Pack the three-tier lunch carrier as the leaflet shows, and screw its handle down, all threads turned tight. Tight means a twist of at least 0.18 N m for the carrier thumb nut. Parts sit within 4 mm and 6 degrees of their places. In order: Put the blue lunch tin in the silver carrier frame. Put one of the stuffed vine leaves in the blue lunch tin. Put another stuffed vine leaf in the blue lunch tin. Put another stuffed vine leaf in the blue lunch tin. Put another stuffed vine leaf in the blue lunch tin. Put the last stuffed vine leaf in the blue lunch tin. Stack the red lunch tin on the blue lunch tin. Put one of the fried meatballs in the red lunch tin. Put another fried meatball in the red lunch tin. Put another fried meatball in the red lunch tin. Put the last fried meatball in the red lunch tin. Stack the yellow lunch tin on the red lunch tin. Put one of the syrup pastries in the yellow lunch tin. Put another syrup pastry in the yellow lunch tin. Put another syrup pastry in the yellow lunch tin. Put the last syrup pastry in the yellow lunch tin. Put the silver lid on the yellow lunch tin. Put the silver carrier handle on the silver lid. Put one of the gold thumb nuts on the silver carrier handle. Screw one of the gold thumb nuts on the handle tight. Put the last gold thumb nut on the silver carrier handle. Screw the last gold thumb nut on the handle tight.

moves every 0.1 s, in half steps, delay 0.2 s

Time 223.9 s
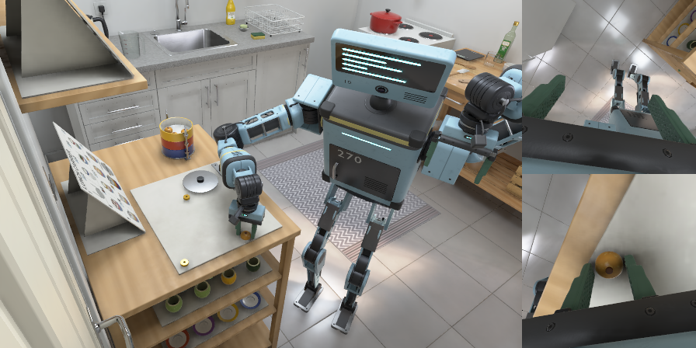C537 R502737469501600499403501524041e481688544 L628635436500600500416500554110e700595462

hold
hold
R500500500500500500497
R500500500500500500496
hold
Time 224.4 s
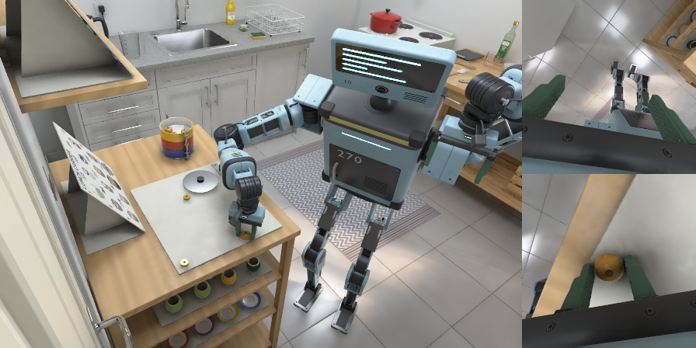C537 R502738469501600499403501524039e482688544 L628635437500600500416500554110e700595462

R500500500500500500497
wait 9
R500500500500500500497
R500500500500500500496
R500500500500500500509
R500488500500500500497
R499468503
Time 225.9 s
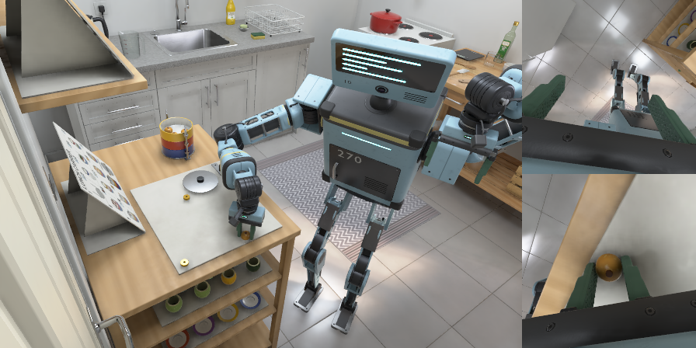C537 R502738469501600499403501524033e482688544 L628635437500600500416500554110e700595462

R489450519
R475438542500500500496
R465436563500498500509
R458442576502498499497
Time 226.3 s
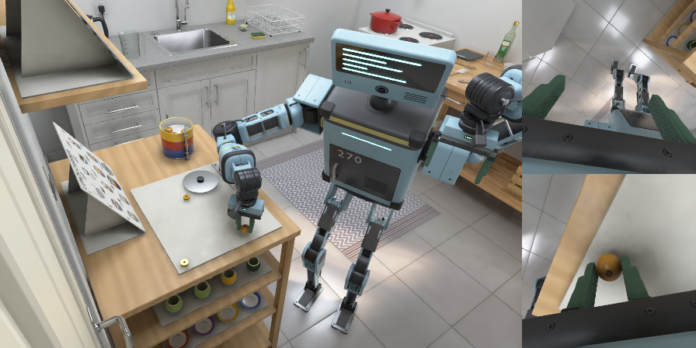C537 R501730472501600499403501524031e480686546 L628635436500600500416500554110e700595462

R454450582502500499496
R453456583500500500509
R452460586500500500497
R450462586502500499496
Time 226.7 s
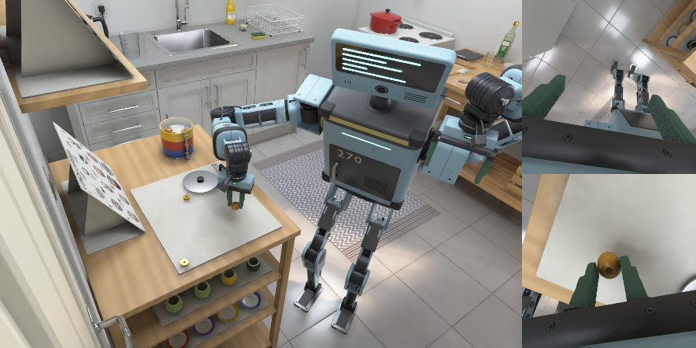C537 R491718489500600499403501523029e476678562 L628635437500600500416500554110e700595462

R451464588502498499509
R451468588
R449470589500500500497
R449470589500500500509
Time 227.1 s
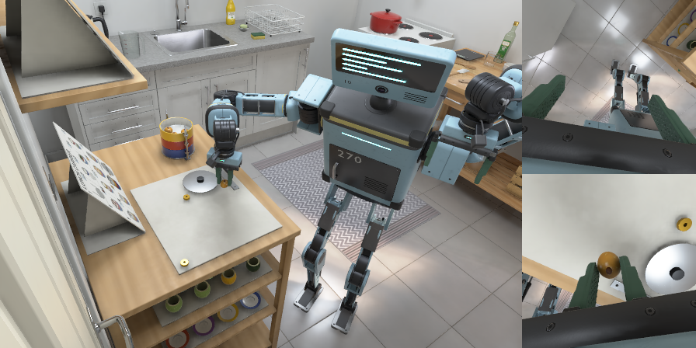C537 R480709508500600499403501522029e476671582 L628635437500600500416500554110e700595462

R449470589
R449474589
R449476589
R449476589502498499500
